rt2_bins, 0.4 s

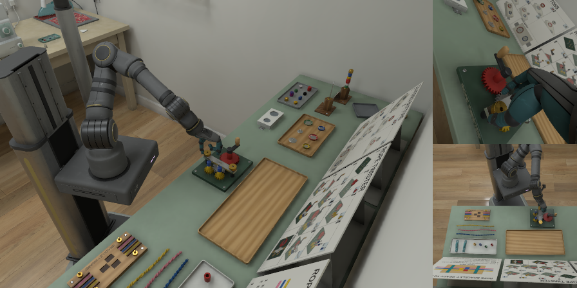R 420 105 65, 0 0 -100, 100 9 0, 28, tips 11 9 104, 13 63 105, 6 37 62. Base. Camera 629 -724 826, -17 74 -65, 97 23 0

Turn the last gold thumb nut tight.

0 140 127 128 128 128 128 203 129 132 128 128 128 128 128 128 128 128 128 128
